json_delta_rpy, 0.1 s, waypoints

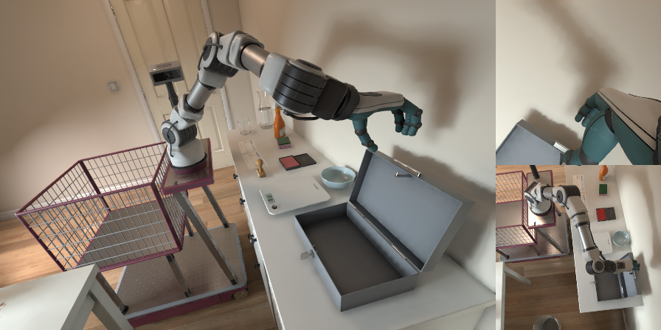R 782 -696 1093, 43 0 -90, 90 -1 43, 50, tips 15 14 124, 21 79 125, 4 79 125, -12 80 122. Camera 445 -1082 1304, 9 88 -46, 97 -18 -17

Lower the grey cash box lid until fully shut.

{"arm": {"position": {"x": 33.8, "y": -1.8, "z": -27.7}, "rotation": {"roll": 0.1, "pitch": 0.3, "yaw": -0.2}, "thumb": {"thumb_x": 0.2, "thumb_y": 0.3, "thumb_z": 0.0}, "index": {"index_x": 0.0, "index_y": 0.1, "index_z": 0.0}, "middle": {"middle_x": 0.0, "middle_y": 0.1, "middle_z": 0.0}, "ring": {"ring_x": 0.0, "ring_y": 0.5, "ring_z": 0.0}}}
